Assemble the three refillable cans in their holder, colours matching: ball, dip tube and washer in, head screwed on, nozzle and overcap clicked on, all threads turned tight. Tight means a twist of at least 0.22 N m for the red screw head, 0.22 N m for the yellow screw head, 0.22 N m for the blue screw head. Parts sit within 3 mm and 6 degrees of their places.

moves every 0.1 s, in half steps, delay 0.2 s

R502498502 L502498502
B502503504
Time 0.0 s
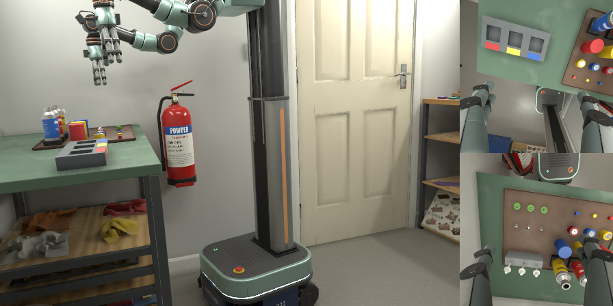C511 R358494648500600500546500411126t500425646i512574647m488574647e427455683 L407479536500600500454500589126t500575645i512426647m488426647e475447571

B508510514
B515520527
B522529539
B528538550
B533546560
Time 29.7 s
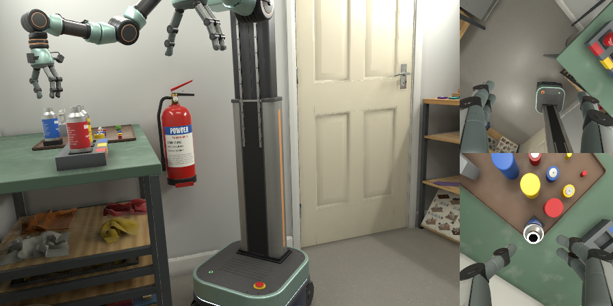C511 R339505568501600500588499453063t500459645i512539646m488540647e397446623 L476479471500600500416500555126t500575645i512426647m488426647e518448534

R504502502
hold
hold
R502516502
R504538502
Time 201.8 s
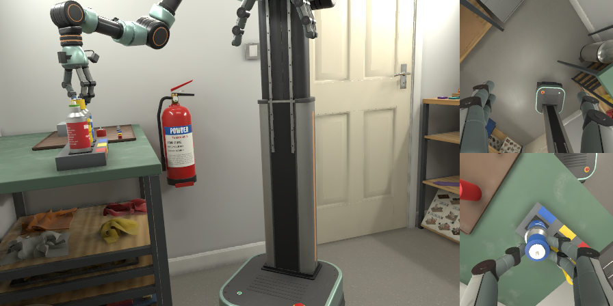C511 R385506524500600500568500426027t500478645i512522646m488521646e431455589 L518479429500600500412500547126t500575645i512426647m488426647e554447496

R502498504498604500500
R502498504498604500500
R504498504500604500500
R504498504500606500500
R504498502500606500500
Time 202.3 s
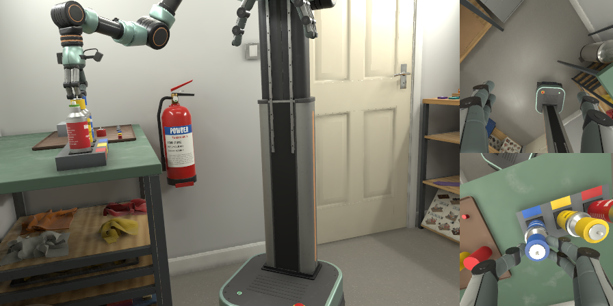C511 R385506524500600500475500403027t500478645i512522646m488521646e431455589 L518479429500600500412500547126t500575645i512426647m488426647e554447496

R502498502500606500500
R504498502500604500500
R504498502500606500500
R504498502500604500500
R504498502498604500500
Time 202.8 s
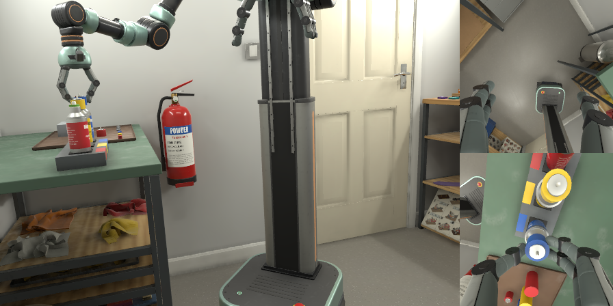C511 R386506524500600500409500458027t500478645i512522646m488521646e431455589 L518479429500600500412500547126t500575645i512426647m488426647e554447496

R504498500498604500500
R502498500500606500500
R502498500500604500500
R504498500500606502500
R504498500500608500500
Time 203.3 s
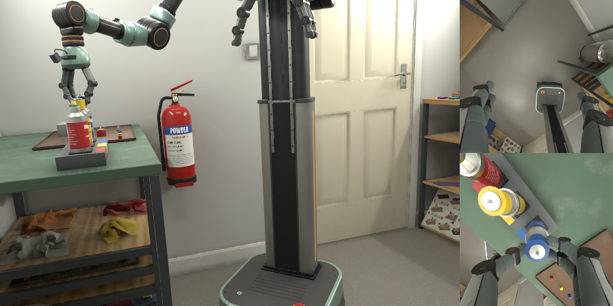C511 R386507524500600500414500552027t500478645i512522646m488521646e432455589 L518479429500600500412500547126t500575645i512426647m488426647e554447496

R502498500500606500500
R500498500500606500500
R502498500498606500500
R502498502500596502500
R502496502500560502500
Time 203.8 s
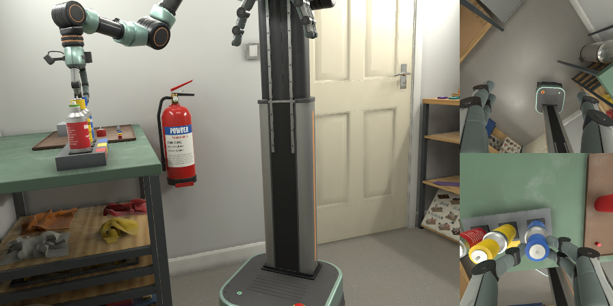C511 R386507523500600500497500600027t500478645i512522646m488521646e432455589 L518479429500600500412500547126t500575645i512426647m488426647e554447496

R502496500500522500500
hold
hold
R502498502
hold
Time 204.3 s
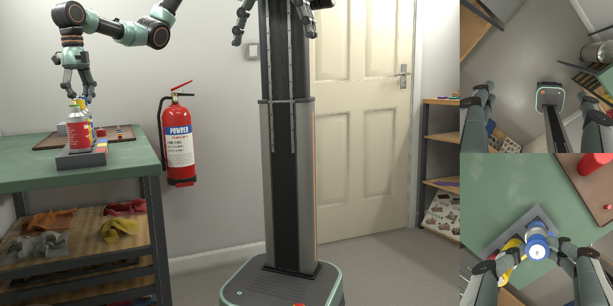C511 R386507523500600500533500594027t500478645i512522646m488521646e432455588 L518479429500600500412500547126t500575645i512426647m488426647e554447496

Rt500510497i500493498m500492498
R502498502500496500500t500500501i500499500m500499500
R502498502500492500500t500499500i500501500m500501500
R502498502500490500500t500498500i500503500m500503500
R502498502500468500500t500497499i500504500m500504500
R502498502500428500500t500496500m500504500
R502498504500400500500t500497500m500504500
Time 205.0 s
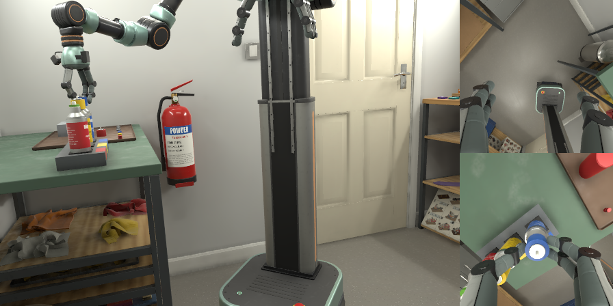C511 R386507523500600500520500598033t500475646i512526646m488524647e432455588 L518479429500600500412500547126t500575645i512426647m488426647e554447496

R504498504500392500500t500498500
R504496504500392500500
R502496504500390500500t500499500
R500498504500392500500
R500498504500388500500
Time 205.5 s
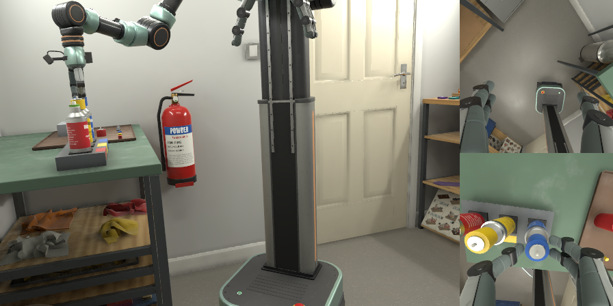C511 R386507524500600500438500578039t500472645i512527646m488528647e432456589 L518479429500600500412500547126t500575645i512426647m488426647e554447496

R502498504500390500500
R502498502500390500500
R500498502500390500500
R500496502500390500500
R500496502500390500500
